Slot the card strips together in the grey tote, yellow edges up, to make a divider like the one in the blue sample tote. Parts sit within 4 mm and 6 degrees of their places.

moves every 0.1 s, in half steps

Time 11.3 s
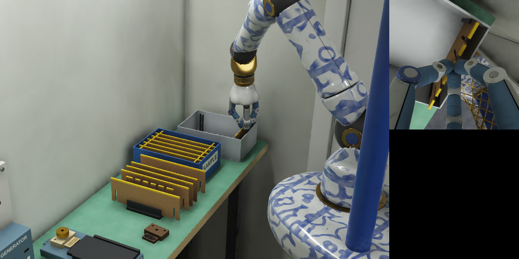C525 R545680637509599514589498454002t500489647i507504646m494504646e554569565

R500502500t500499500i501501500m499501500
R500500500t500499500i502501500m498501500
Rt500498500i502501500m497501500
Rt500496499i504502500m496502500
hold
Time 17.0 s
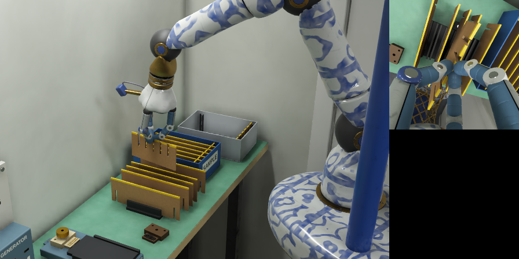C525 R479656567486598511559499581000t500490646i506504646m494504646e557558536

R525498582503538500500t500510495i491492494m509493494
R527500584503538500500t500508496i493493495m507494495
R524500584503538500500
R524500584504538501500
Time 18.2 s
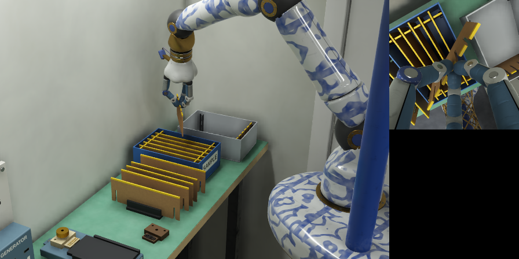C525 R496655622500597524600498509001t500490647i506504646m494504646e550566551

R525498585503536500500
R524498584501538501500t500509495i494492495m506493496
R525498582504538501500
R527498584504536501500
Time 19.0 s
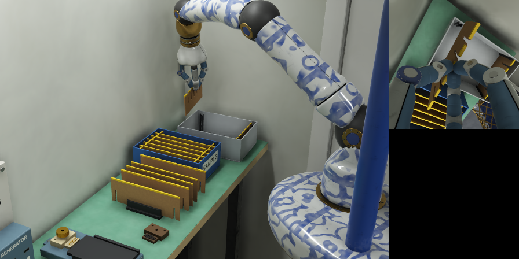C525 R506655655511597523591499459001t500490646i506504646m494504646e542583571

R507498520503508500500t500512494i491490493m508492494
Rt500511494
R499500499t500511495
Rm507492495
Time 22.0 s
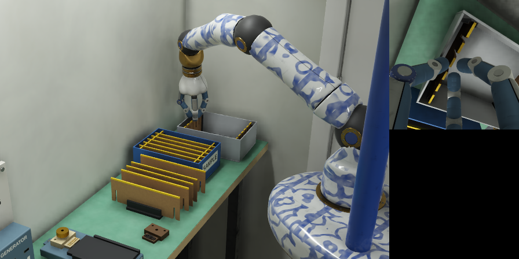C525 R506681655507599514589500455012t500484647i511506646m489506646e540593579

R500476497t500497500i503502500m497502500
R500454492500496500500i504502500m496502500
R494456473500482500500t500499500
R491472454500470500500t500504499i500500501m500500501
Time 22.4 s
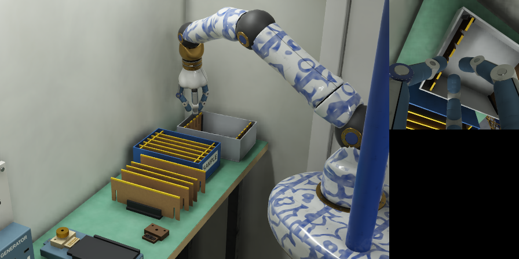C525 R505674653506599515592501461018t500481647i514508646m486508646e541588576

R489486444501466499500t500505498i495498498m505498498
R487496443501464499500t500502500i498499500m502499500
R486500441499464499500t500502499i496498498m504498498
R486502441499464499500t500505498i494496497m506496497
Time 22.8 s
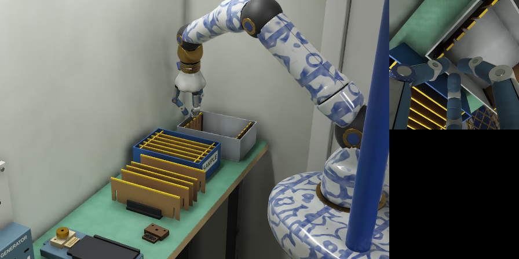C525 R502672640502599516599500486012t500485646i511507646m488507646e543579567

R487502443500464500500t500500501i501501501m499501501
R487500443500464500500i503502502
R487500443500464500500
R487502443500464500500t500499500m498501501
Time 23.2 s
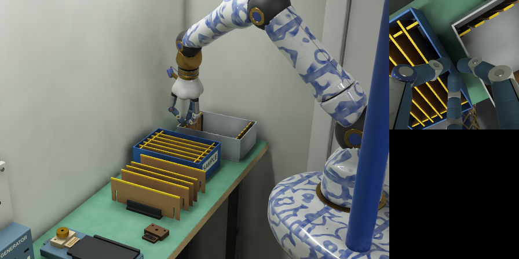C525 R499673628498599517599500514012t500485647i512507646m488507646e546572561

R487502443499464499500
R489500444499464499500
R487500443500464500500
R487500443499464501500
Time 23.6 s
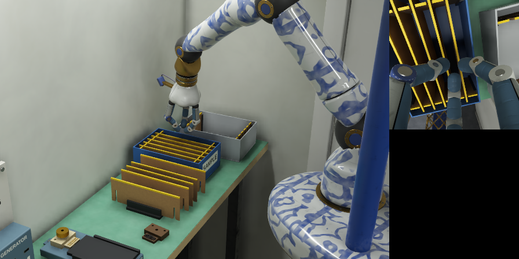C525 R496673615493598516592500540013t500485646i512507647m488507647e549568556

R487500443500464500500
R487502443500464500500
R487502443499464499500
R489502444499464499500
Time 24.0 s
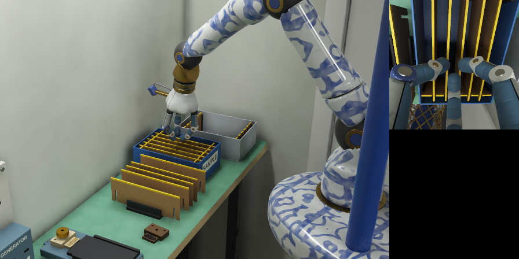C525 R494673602489599514577499564013t500485646i512507647m488507647e552564552

R487500443500464500500
R487500443500464500500
R489500444500466500500
R489502450499468501500
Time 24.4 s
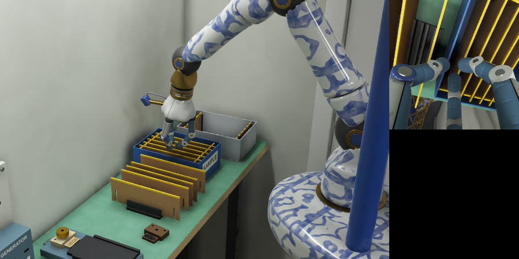C525 R491673590486598511557499582013t500485646i512507647m488507647e554562549

R491502462497474500500
R493500475499484499500
R496500486500492500500
hold
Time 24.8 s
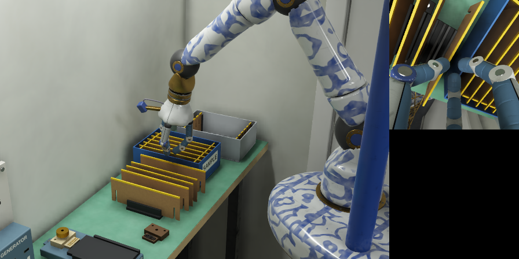C525 R489674584485599508545499589013t500485646i512507647m488507647e555561548

hold
hold
R507520498
R513538495
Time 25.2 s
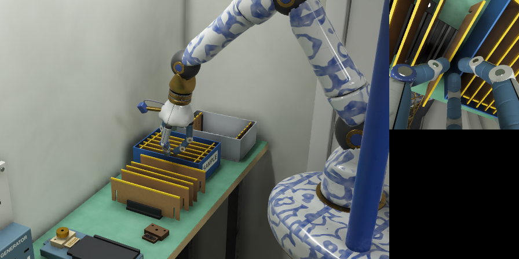C525 R490675583485599508545500589013t500485646i512507647m488507647e555562549

R508538497
R504530498t500502500i497498500m502498500
R500520500t500505500i496497500m504497500
R500510500i495497500m505497500
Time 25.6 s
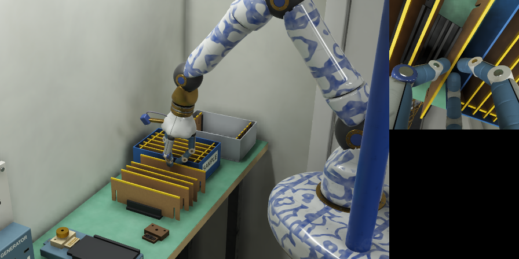C525 R491682583485599508545500589009t500487646i511506647m489506647e552564550

Rt500505500i495497500m505497500
Rt500501500i498499499m501499499
Rt500504497i494496496m506496496
Rt500508495i490493493m510493493
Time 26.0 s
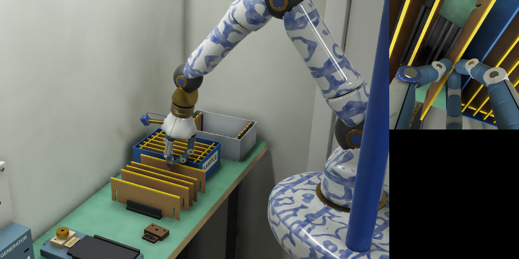C525 R491683583485598508545500589003t500489647i507505647m492505647e552564550

R500496500t500511494i488492492m512492492
R500476500
R500450500i490492493
R500426500
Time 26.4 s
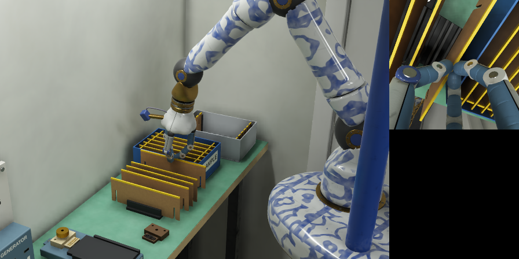C525 R491679583485598508545500589001t500490646i506504646m494504646e555562549

R501410501
R508406515
R514416532500500500500
R525448558500500503500
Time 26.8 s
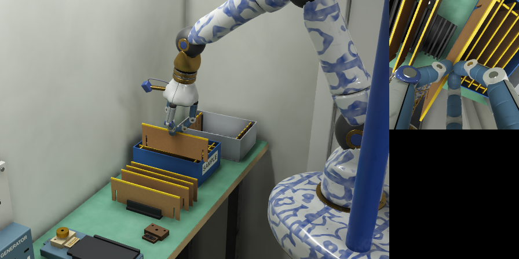C525 R492658586484598508545500589001t500490646i506504646m494504646e564556546

R535478580502500504500m510492493
R540494593502500504500
R541498594503498506500
R543498593503498506500i491491493m509492493
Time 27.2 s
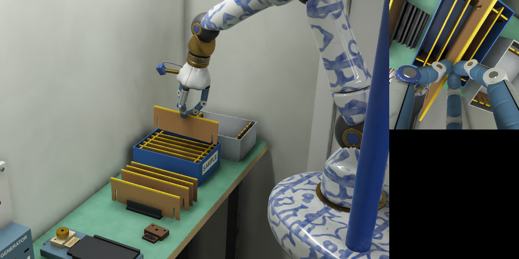C525 R500655605481598509545500589001t500490646i506504646m494504646e567556552

R543498593503500506500
R540498593504500504500
R540500593504498504500
R540498593503498506500
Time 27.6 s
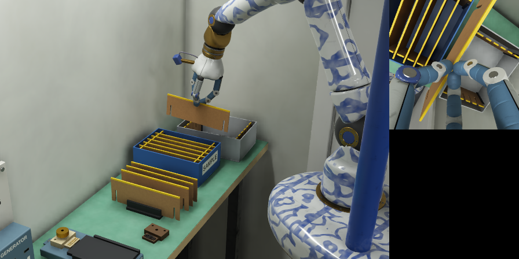C525 R509655625477597511544500590001t500490646i506504646m494504645e569559560

R543498593503500506500
R541498589503500506500i492491494m508491494e514520550
R536498582e515522549
R529498564503498503500
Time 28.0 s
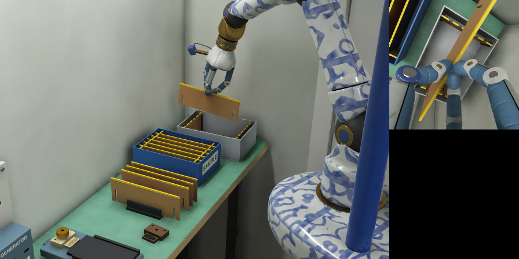C525 R518655644474596512544501590001t500489646i506503646m493503645e571563571

R519500542503498503500
R508500518
hold
R500498500
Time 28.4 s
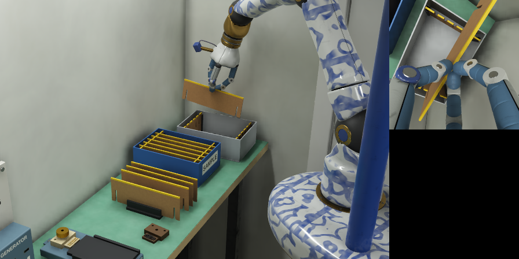C525 R520655650473595513543500590001t500489646i506503646m493503645e572565574

hold
hold
Rt500511494i493491494
R507506504501500499500
R520520510504500493500
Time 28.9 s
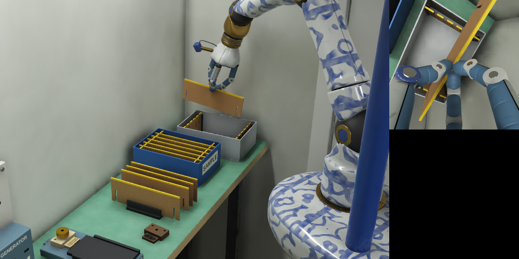C525 R521655650473595513543499590001t500489646i506503646m493503645e572565574

R529530516505500488500
R533536517506498487500
R529536516505498488500t500512494m507491495
R517532508
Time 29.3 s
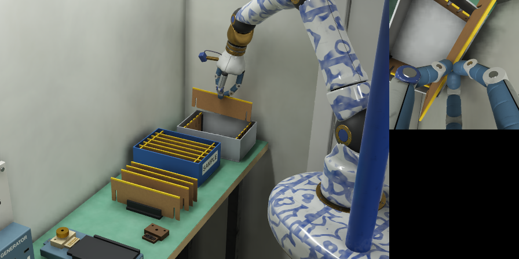C525 R528662654481597517541492591001t500489646i506503646m493503645e570567576

R509524502
R507522501500500497500
R503522503500500494500
R500526506498502493500
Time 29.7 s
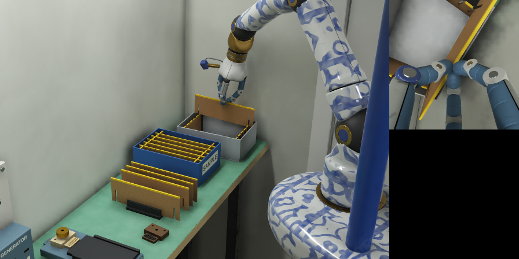C525 R529668654483597517541491591001t500489646i506503646m493503646e569569578

R499528507497502494500
R499530507i494491495
R500534506500500497500
R500538503
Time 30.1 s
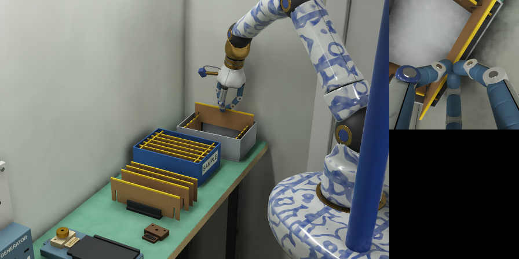C525 R529675656487598515542491591001t500489646i506503646m493503646e566573582

R500540503500500500500
R501542501m505492495
R501536501t500506497i497496498m502496498
R500530500t500499500i500500501m499500500
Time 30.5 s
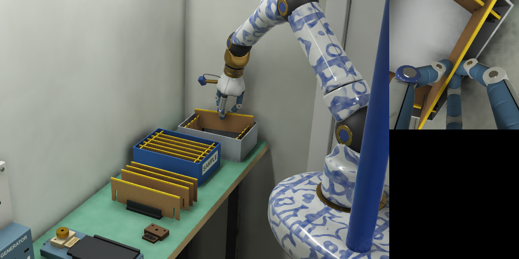C525 R529681656486598516542491590000t500489646i506503646m494503645e565576584

Ri501501500
Rt500498500i502501500m498500500
Rt500498500m498500500
Rt500497500i503501500m497501500
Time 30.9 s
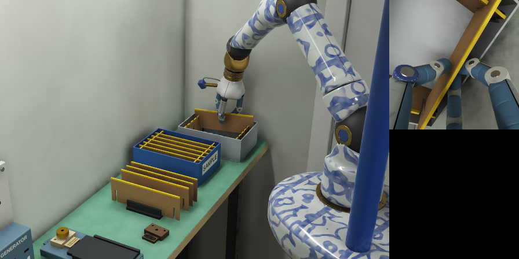C525 R529683656487598515542491591005t500487646i508505646m493505645e565576585

hold
Rt500496500i506503500m493503501
Rt500498500m494503501
hold
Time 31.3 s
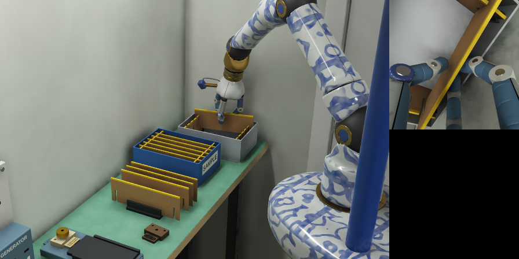C525 R529683656487598515542491591014t500483646i513507646m488506646e565576585

Ri502502501m496503501
R500494500499500499500
R501484499497500494500
R500476497497502492500
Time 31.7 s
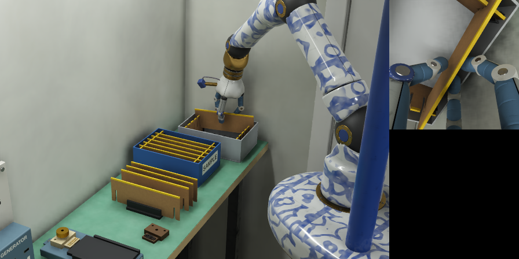C525 R529682656488598514541492591019t500483647i515509647m485509646e564576584

R500472497495502490500
R501478499497502492500m501500500
R501490499
hold
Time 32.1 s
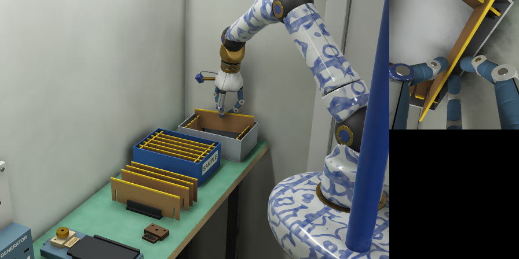C525 R529677655494599513542491590019t500483647i515509647m485509646e562576583

hold
hold
R501500499t500505500i495497500m504497500
R503500497
Rt500505500m504497500
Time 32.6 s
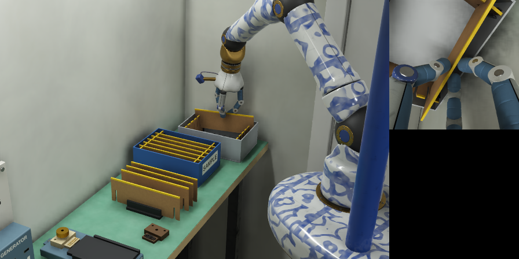C525 R530678655494599513542491590010t500487647i511507647m488507647e563576582

Rt500505500i495497500m504497500
Rt500505500i495497500m504498500
Rt500500499i495497500m505498500
Rt500499499i499499499m505497499
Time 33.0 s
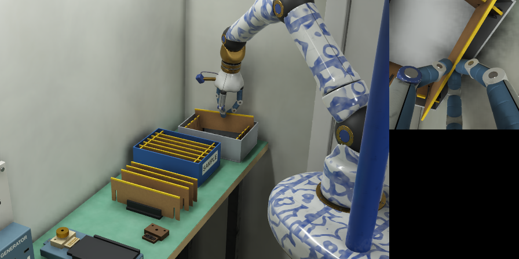C525 R530677655494599513542491590005t500489647i508505648m491506647e563575582

R500500500497500503500m505496499
R500498500495502506500t500505498i495496497m503497498
R501498501493504507500t500510496i489493494m508495494
R501498501493504507500t500513494i484491490m513492490
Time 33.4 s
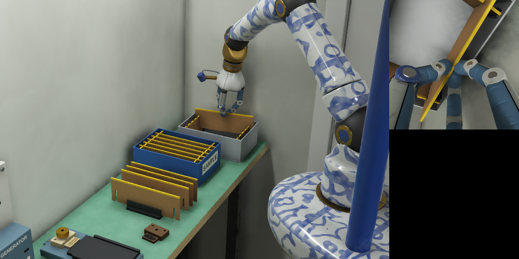C525 R530677655490599509544496590001t500489646i506504647m494504646e564576584

hold
Ri486491491
hold
hold
R503506500500500503500
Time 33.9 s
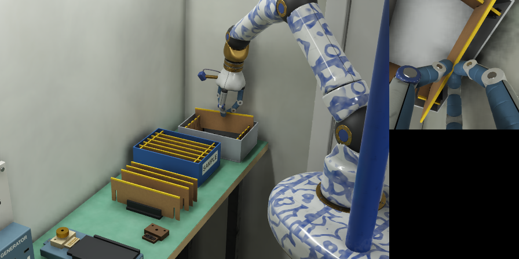C525 R530677655489599508545498589000t500490646i505504646m494504646e565576584

R504512498502500507500
R503516500
R501518499502500504500
R501520501
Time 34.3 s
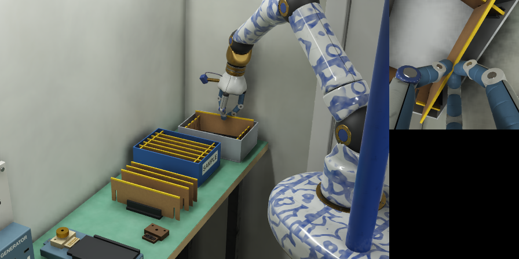C525 R530681655485598509545499589000t500490646i505504646m494504646e567576585

R503518500500498503500t500509496i489493493m509494494
R500514500t500503499i496498498m503498498
R500508500500500500500t500499500i501500500m499500500
Rt500499500i501501500m499501500
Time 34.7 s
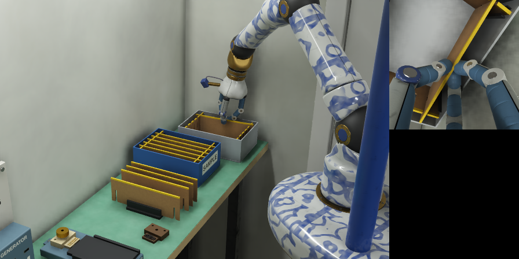C525 R530684655484598509544499590002t500489647i506505647m493505646e567577587

Rt500498500i502501500m499501500
Rt500498499i502501499m498501499
Rt500497499i503501499m497501499
Rm498501500
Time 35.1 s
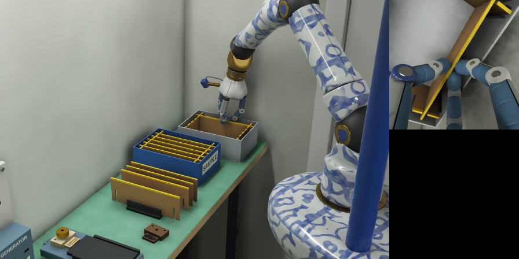C525 R530684655484598509544499590008t500485646i509506646m491506645e567577587

Rt500499500i503501500m497502500
Rt500501501
R500486500t500498501i505503501m495503501
R500462500t500498500m494503501
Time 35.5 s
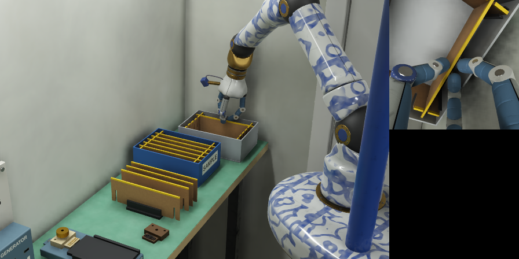C525 R530682655484598509544499590014t500484647i512508646m487508646e567577586

R489446482m496502501
R474448455m499501500
R461464430t500502499i498498499m502499499
R453484414t500505498i493495497m507496497
